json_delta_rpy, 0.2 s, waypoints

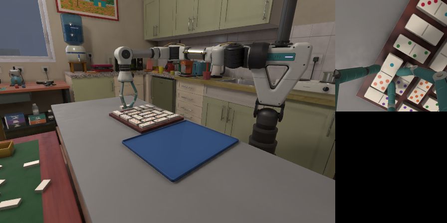R 348 -715 52, -1 1 -100, 24 97 0, 28, tips 0 -28 199, 14 9 197, -14 9 197. Base. Camera 1035 11 330, -80 -52 -30, -55 84 2

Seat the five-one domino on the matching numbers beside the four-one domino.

{"arm": {"position": {"x": 0.5, "y": -1.1, "z": -1.3}, "rotation": {"roll": -0.4, "pitch": -0.2, "yaw": -0.6}, "grip": 0.07, "thumb": {"thumb_x": 0.0, "thumb_y": 19.0, "thumb_z": -5.0}, "index": {"index_x": 0.0, "index_y": -11.0, "index_z": -1.0}, "middle": {"middle_x": 1.0, "middle_y": -11.0, "middle_z": -2.0}}}
